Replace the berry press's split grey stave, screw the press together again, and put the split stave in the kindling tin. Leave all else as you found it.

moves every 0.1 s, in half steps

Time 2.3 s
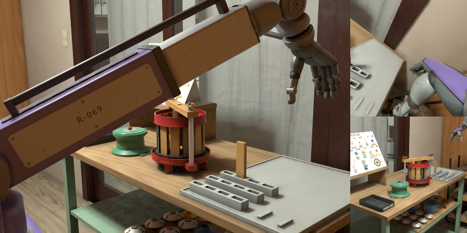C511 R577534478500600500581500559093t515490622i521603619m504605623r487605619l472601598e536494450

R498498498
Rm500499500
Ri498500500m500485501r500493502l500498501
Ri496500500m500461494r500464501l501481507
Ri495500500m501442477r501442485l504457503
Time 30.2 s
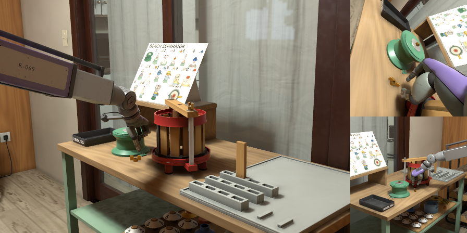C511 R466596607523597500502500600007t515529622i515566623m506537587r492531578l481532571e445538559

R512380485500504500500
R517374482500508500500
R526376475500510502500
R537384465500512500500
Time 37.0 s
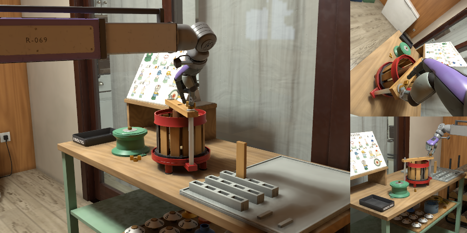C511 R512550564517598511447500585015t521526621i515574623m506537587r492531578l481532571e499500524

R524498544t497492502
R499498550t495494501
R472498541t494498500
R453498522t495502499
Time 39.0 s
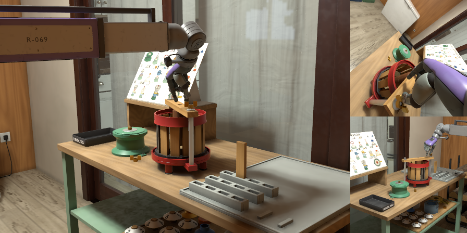C511 R504549568518598511446500584016t509524621i515574623m506537587r492531578l481532571e492499528

R523500451t508502500
R545500468t507497501
R549500495t505494502
R539500521t501492502
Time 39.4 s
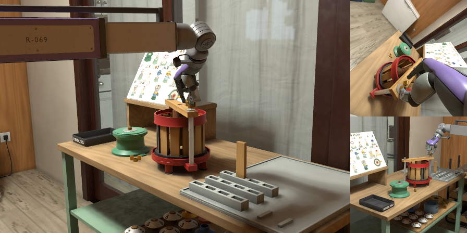C511 R512549564518598511446500584016t518524622i515574623m506537587r492531578l481532571e498499524

R522498529t499495501
R508498519t498498500
Rt497499500
hold
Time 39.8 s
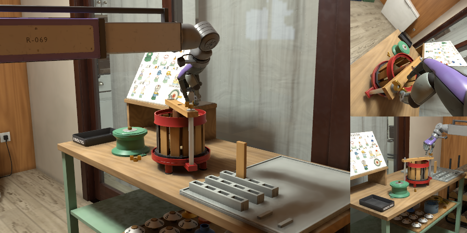C511 R513549568518598511446500584020t516521622i515574623m506537587r492531578l481532571e501499528

hold
R510500483t500502500
R518504472t500506500i500496500
R518504474t500509500i500493500
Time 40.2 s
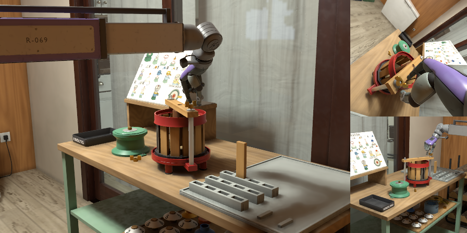C511 R516550565518598511446500584015t515524622i515572623m506537587r492531578l481532571e503500526

Rt500510500i500490500
Rt500504500i500495500
Rt500504500i500496500
Rt500500499i500499500
Rt501511496i502488497m501499498r500499498l501500498
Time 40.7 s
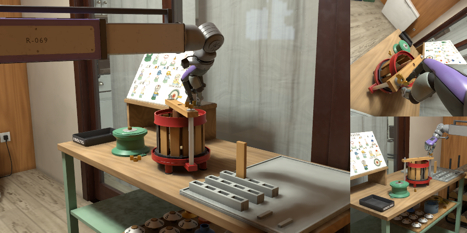C511 R516550564518598511446500584004t515532622i515564623m506537587r492531578l481532571e504500525

Rt500501500i500499500m500499500r499500500l501501500
Rt499502501i500498500
Rt499499502i499505501m500500501r500500501
Rt500502501i500499500
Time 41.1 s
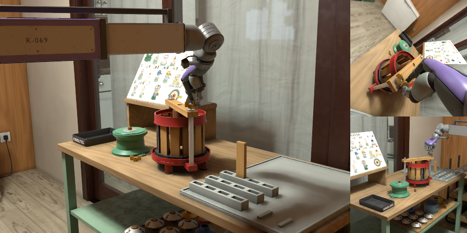C511 R516550564518598511446500584000t515535622i516561622m506536587r491531578l482532570e504500525

Rt500504500i501496499
Rt500505500
Rt500505500
Rt500505500i499506501
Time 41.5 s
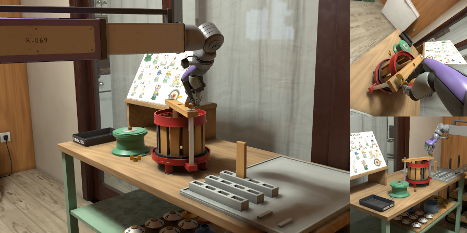C511 R516550564518598511446500584000t515538622i517558621m506536587r492531578l482533570e504500525

R498498498t500504498i499504501m500500499r500500499
Rt501510495i500497499m500498496r500499496l501499497
Rt501515493i501488497l502499496
Rt499497501i499506501m500500501r500500501l500500501
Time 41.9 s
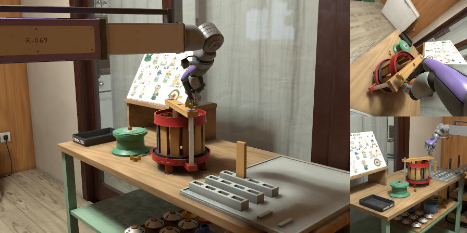C511 R516550564518598511446500584000t516543621i516560622m506536586r492531576l482532568e503500525

Rt500502499i500502500m500500501r500500501l500500502
Rt500508497i501496499m500498497r500500497l500500499
Rt501515494i502486497m500498496r500499496l502499496
Rm500498496r500499496
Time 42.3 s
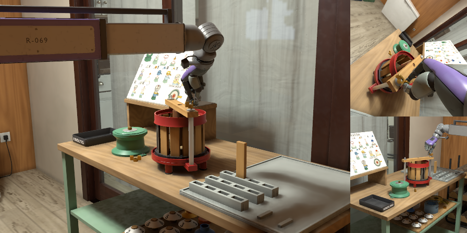C511 R516550564518598511446500584000t516543621i516560622m506536585r492530575l482531567e503500525

Rm501498496r500499496l502500496
Rt501516494i502488496m501498496r500499496l501500496
Ri502489497m500498496r500499496l501499496
Rm500498496r500499496l501499496
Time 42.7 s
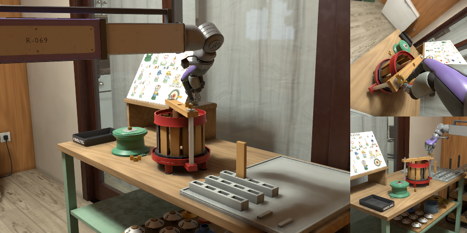C511 R516550564518598511446500584000t516543621i516559622m506536583r492529571l483531562e503500525

Rr500499496
Rm500499496r500499496l500500498
Ri502488496r500500496
R498494498
